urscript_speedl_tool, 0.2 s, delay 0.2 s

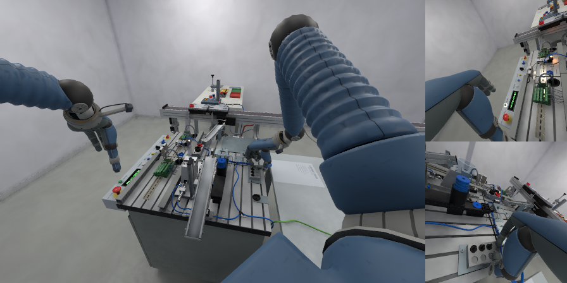R 254 610 725, 0 100 0, -67 0 74, 7, tips 29 51 176, 32 99 178, 10 70 120, -18 65 107. L -412 389 537, 0 100 0, 56 0 -83, 154, tips 26 17 196, 37 -167 198, 7 -168 200, -22 -169 194. Camera 632, 0 52 86, 100 0 0

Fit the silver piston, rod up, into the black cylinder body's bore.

speedl(in_tool([0.002, 0.000, -0.003, 0.00, 0.00, 0.00]), a=5) # right
rq_move(247) # right
set_thumb([-0.002, 0.015, 0.001]) # right
set_index([0.001, -0.010, -0.001]) # right
set_middle([0.000, 0.000, 0.000]) # right
set_ring([0.000, 0.000, 0.000]) # right
speedl(in_tool([0.000, 0.000, 0.000, 0.00, 0.00, 0.00]), a=5) # left
rq_move(0) # left
set_thumb([0.000, 0.000, 0.000]) # left
set_index([0.000, 0.000, 0.000]) # left
set_middle([0.000, 0.000, 0.000]) # left
set_ring([0.000, 0.000, 0.000]) # left
